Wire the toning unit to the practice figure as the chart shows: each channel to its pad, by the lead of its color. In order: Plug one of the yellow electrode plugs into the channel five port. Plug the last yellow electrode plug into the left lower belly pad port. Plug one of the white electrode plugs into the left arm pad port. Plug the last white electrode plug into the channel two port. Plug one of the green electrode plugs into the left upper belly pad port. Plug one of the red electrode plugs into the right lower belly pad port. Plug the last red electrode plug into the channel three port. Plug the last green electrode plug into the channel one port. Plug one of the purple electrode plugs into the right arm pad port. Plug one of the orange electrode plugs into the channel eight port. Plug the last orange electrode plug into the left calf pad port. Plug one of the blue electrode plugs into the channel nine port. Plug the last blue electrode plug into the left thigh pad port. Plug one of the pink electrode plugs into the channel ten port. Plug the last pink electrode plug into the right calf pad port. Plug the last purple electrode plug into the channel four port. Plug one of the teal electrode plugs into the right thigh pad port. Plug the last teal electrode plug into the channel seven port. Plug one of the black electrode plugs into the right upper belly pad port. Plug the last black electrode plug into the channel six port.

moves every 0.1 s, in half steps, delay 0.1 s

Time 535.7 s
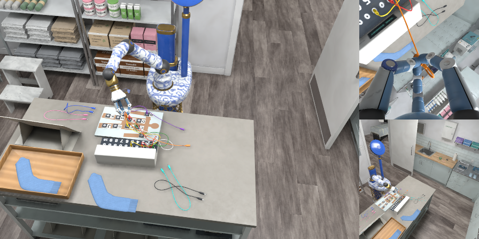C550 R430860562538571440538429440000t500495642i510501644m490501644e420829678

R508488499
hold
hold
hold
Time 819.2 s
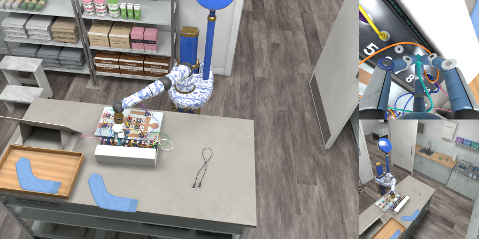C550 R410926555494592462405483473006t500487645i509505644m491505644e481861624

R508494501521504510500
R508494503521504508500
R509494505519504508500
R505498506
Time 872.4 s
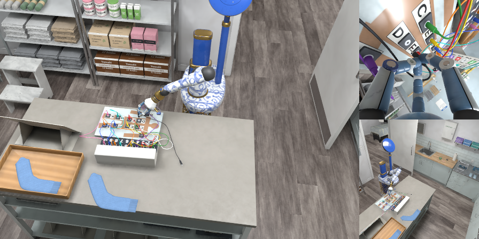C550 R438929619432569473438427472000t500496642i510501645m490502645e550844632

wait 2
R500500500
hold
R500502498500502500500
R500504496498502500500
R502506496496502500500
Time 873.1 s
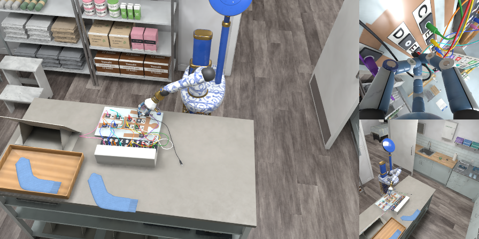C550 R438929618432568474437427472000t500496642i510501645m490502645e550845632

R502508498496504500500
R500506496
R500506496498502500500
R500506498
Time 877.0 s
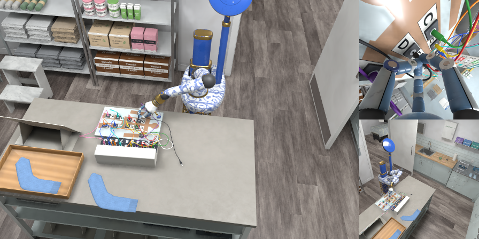C550 R438936617431567473437426476000t500499641i510502645m490503645e551853625

R502516502
R502516502
R502518500
R502516500
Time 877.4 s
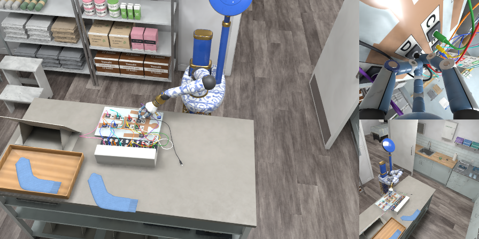C550 R438938617431567473437426476000t500500641i510503646m490503645e551856624

hold
hold
R500508502t500514490i467483471m532483473
R500502502t500504497i478490485m521490486
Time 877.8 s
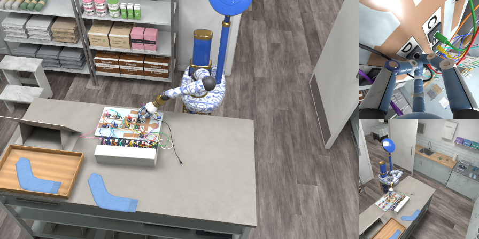C550 R438938617431567473438425476000t500500640i510503646m490504645e551856624

R500500502t500490504i496500497m504500498
R502496502t500486506i503504501m497504502
R502492502t500486505i505506501m495505502
R502486502t500492503
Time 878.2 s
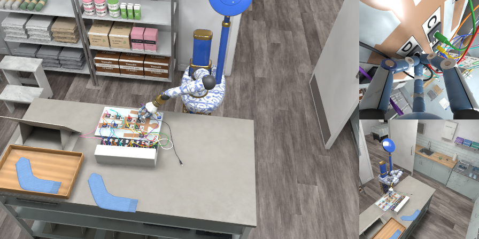C550 R438937617431567473437426476010t500487646i512506646m489506646e551854625

R508482503t500494501i505504501m494504501
R514476505t500498500i502501500m497502500
R523466510t500497500i503502500m496502500
R533456513
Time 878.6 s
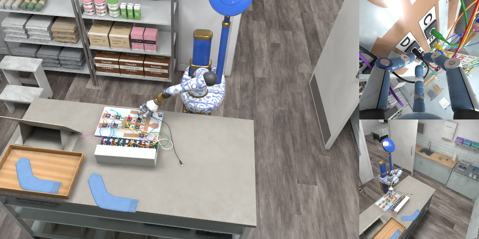C550 R442931619431568473437426476021t500482647i516509647m484509647e554847630

R548444518i501501500
R552436515498500498500t500499500m499500500
R527436490481502494500m501500500e496420607
R498442460463504487500m501500500e460434588
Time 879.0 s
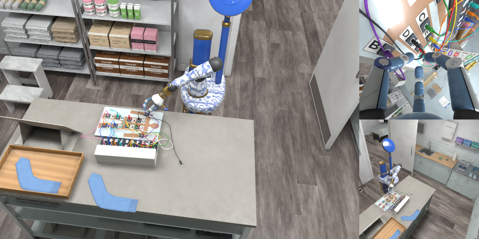C550 R451918620433567469435426481024t500480647i517510647m482510647e559831651

R490454451448506475500e429440587
R496462452438510461500e414448592
R505462441438510455500e415462584
R515458420442510453500e436480552
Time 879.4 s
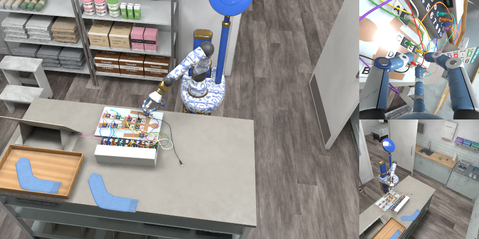C550 R450909608447564445418445515024t500480647i517510647m483510647e542820670

R529462401447512449500e468498505
R544472390453512444500e489510471
R561486392460512437500e498514460
R573498401468512431500e500514458
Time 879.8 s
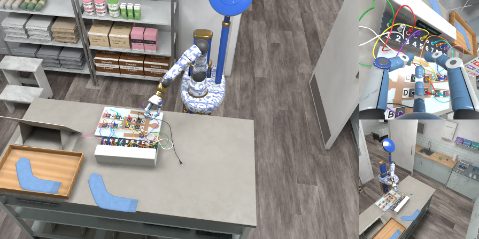C550 R460902584466560427407492537024t500480647i517510647m483510647e538821667

R583506414475514426500e503514462
R590514430483514425500e503514466
R599522443491514422500e505514469
R604530450501514422500
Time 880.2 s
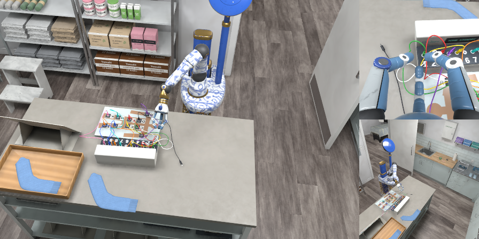C550 R480904568492561421424547545024t500480647i517510647m483510647e539823660

R608534452509514425500
R612540456518512428500
R609548458523508440500
R597552461524506452500e521532446
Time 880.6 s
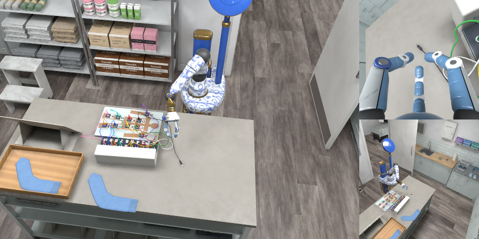C550 R505913558519568429462572558024t500480647i517510647m483510647e542828652

R576548471519504470500
R555542481511500485500
R527524492
R506506497502500498500
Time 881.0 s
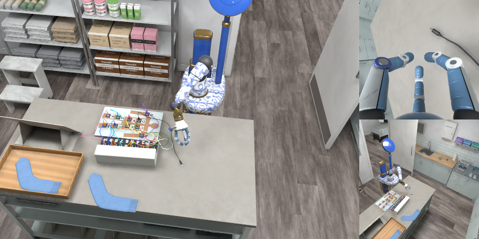C550 R517921553528571435474571565024t500480647i517510647m483510647e545832645

hold
R500500500
R500504498
R493522487498494502500
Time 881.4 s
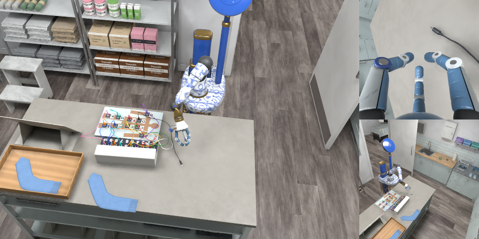C550 R517921553528571435474571566024t500480647i517510647m483510647e545833644

R486540473498490502500
R483546469498492502500
R486538477498494502500
R491520489
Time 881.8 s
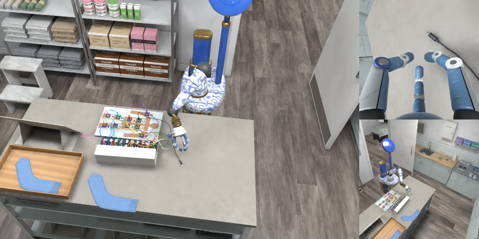C550 R514930547531571437468571563024t500480647i517510647m483510647e542841635

hold
hold
hold
hold
R491514471
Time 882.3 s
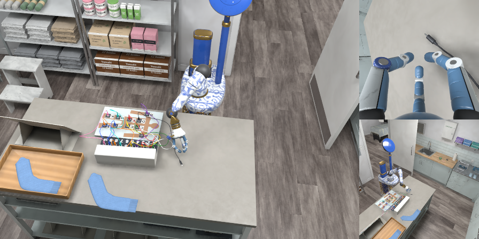C550 R514931547531571436468571563024t500480647i517510647m483510647e541841635

R483528445500504498500
R481538445500506498500e492550459
R487540463
R494538478
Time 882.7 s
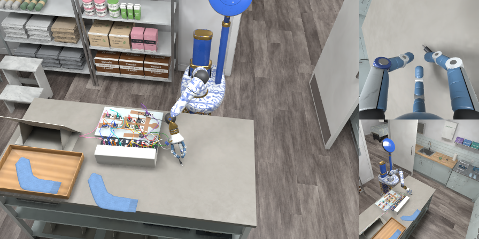C550 R511938537530571436470571564024t500480647i517510647m483510647e539851626

R495532490500502500500
R498524498
R500520502
R500512502
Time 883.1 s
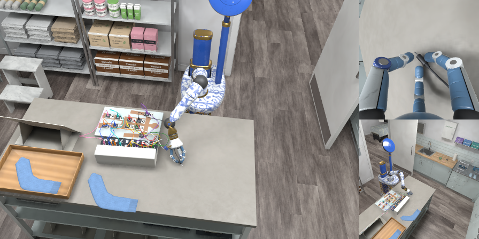C550 R510944535530571436471571564023t500480647i517510647m483510647e538855624

R500506500
hold
Ri501503501m499503501
Rt500503500i498502501m502501501
R502506498t500505500i496500501m504500501
R502510498t500505500m505500501
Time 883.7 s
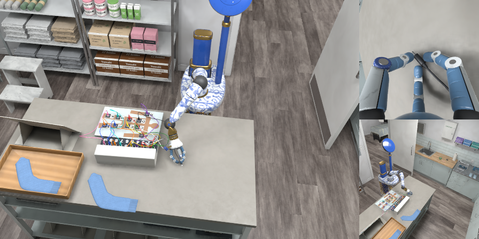C550 R510945535530571436471571564019t500482647i516507646m484507646e538855623

Rt500505500i496500501m505500501
R500508500t500505500i496500501m505500501
R500510500t500503499i496501499m504501499
Rt500509495i487497493m513496493
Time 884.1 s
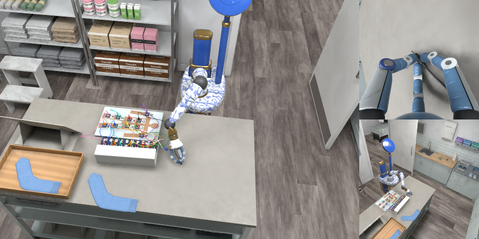C550 R510946536530571436471571564008t500488647i512503646m488503647e538855623

R502510498t500516489i478492485m522492484
Rt500521486i472489479m528489478
hold
Rm526491481
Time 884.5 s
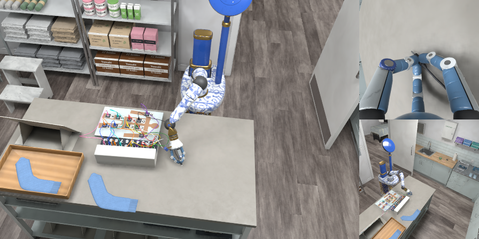C550 R510946535530570435471571564002t500491644i510500644m491500644e538856623

Rt500517489i473491480
R500506500
R500496500
R500484500
R500474500i473490480m527489480
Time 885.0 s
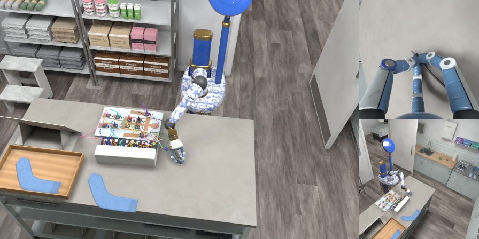C550 R510945535530571436471571564001t500494642i510501644m491501644e538855624

R500472500
R500484500
Rm527489479
hold
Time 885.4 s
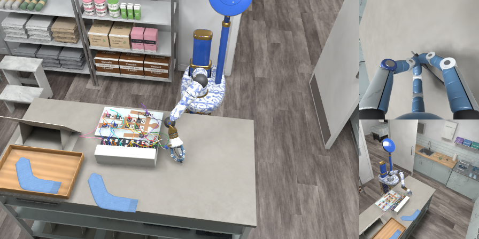C550 R510941535530571436471571564001t500494642i510500644m491501644e538853625

hold
R495470512
R488440527498498502500e507462528
R478422542495490510500e508450539
R468416549492480521500e500446548
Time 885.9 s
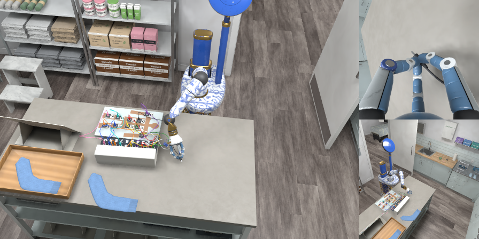C550 R508932539529570435468571563001t500494642i510500644m491501644e539845631

R458424552487470531500
R454436550483462540500
R452448547482460544500
R450458545484460546500
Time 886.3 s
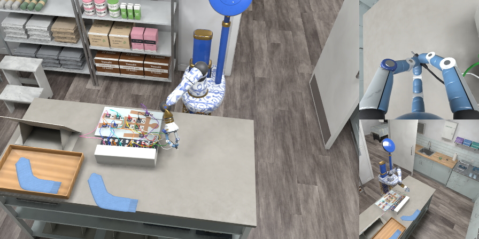C550 R499916551526570434438565544001t500494642i510500644m491501644e537836641

R452464543484460546500
R453466538484460544500
R453468538486460543500
R453470536486460545500
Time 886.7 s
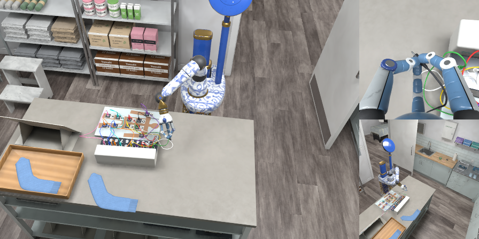C550 R488908560522570432410541513001t500494642i510500644m491501644e533831647

R451472531486460545500e487492513
R448476527486460545500
R446480523488462545500
R442482519488462545500
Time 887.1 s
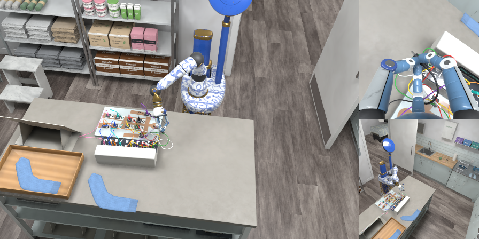C550 R477903567518570431402507481001t500494642i510500644m491501644e529830650

R439486514488462545500
R438492508488462545500
R436496504488460547500
R436498500490460547500
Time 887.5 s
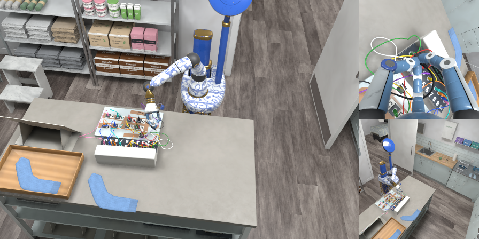C550 R463900570515570430416471454001t500494642i510500644m491501644e522832648

R434498498490462547500t500516490
R431500496488462547500e462528481
R427502495490464547500
R425504491492464549500
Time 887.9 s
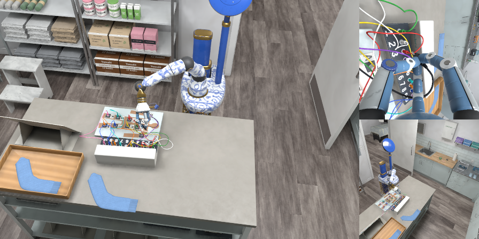C550 R448900569511569429450442436001t500494643i510501644m491501644e512839644

R421510487490462549500i472489479
R418520479490464547500
R421542469493472539500
R432562462495480529500
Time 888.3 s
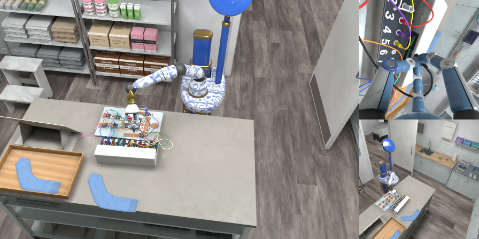C550 R430903565507569428493428431001t500494643i510501644m491501644e498851640

R455576470497490514500
R476580484498498504500m528488479e476552482
R493566493
R500548496
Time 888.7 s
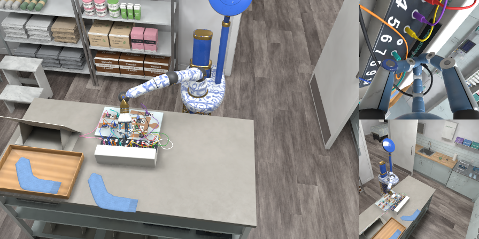C550 R421920560506568427505427432001t500494643i510501644m491501644e490863637

R500524500t500516489
R500506500m528488478
hold
hold
